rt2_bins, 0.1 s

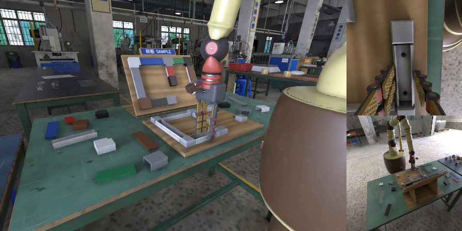R 370 101 36, 1 0 -100, -96 26 -1, 35. Base. Camera 98 597 307, 61 -71 -36, -75 -66 2

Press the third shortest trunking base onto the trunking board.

0 129 128 131 128 128 128 255 128 128 128
